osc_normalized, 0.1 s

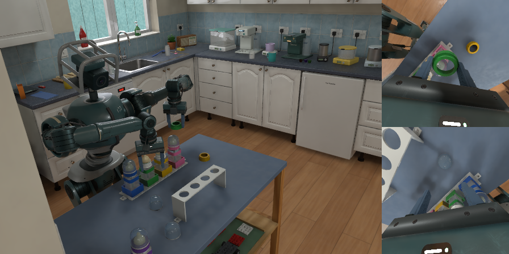R 410 -22 171, 0 1 -100, -59 -81 0, 76. L 266 285 204, -2 0 -100, 85 53 -1, 58. Base. Camera 1288 -745 867, -61 67 -42, 76 65 -6

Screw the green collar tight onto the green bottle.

[0.122, -0.071, -0.039, 0.002, 0.002, -0.029, -0.37, 0.007, -0.137, 0.021, 0.000, 0.000, 0.000, 0.02, 0.000, 0.000, 0.000]
